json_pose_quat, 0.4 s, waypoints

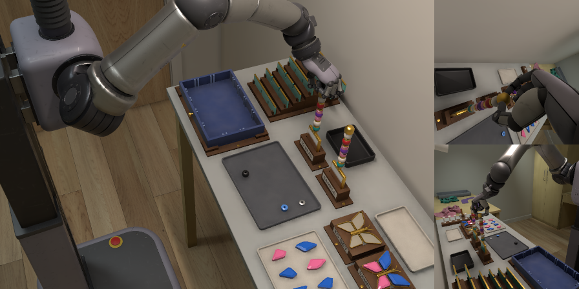R 586 -169 212, 0 0 -100, 48 -88 0, 8, tips 14 24 90, 15 53 91, 6 37 57, -8 34 51. Base. Camera -2 -937 1088, 26 61 -75, 92 -39 0
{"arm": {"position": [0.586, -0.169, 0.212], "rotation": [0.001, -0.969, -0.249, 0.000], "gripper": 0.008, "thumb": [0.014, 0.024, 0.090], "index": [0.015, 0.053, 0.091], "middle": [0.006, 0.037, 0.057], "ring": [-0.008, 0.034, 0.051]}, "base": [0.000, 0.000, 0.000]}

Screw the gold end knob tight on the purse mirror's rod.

{"arm": {"position": [0.585, -0.167, 0.212], "rotation": [0.000, -0.989, 0.149, -0.001], "gripper": 0.000, "thumb": [0.016, 0.033, 0.086], "index": [0.017, 0.044, 0.087], "middle": [0.006, 0.037, 0.055], "ring": [-0.008, 0.034, 0.048]}}
